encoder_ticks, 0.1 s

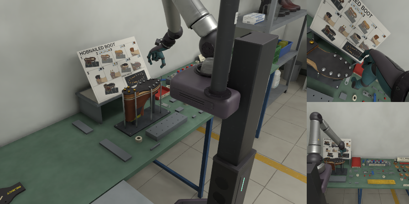R joints -5 43 -37 118 -68 -38 59, 497 -144 314, 0 0 -100, 100 2 0, 41, tips 14 8 117, 15 85 118, 6 44 74, -10 40 63, -21 39 58. Torso joints 939. Base. Camera -424 847 846, 60 -63 -49, -73 -69 0
1995,2541,1624,3389,1278,1617,2716,41,14,8,117,15,85,118,6,44,74,-10,40,63,-21,39,58,939,0,0,2048

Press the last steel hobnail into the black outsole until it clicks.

1987,2535,1622,3392,1279,1630,2723,42,15,8,117,15,85,118,6,44,74,-10,40,64,-21,39,59,939,0,0,2048
